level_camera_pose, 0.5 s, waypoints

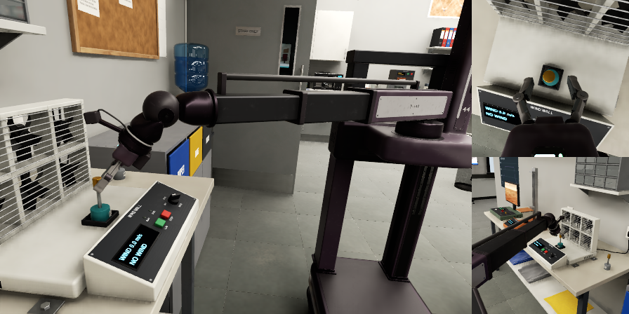R -263 240 545, -61 78 -13, -20 1 98, 53. Camera 367, 2 30 95, 100 -5 0
R434560386439578487480501598053

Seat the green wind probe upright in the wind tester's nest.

R451557390431571485479500598070
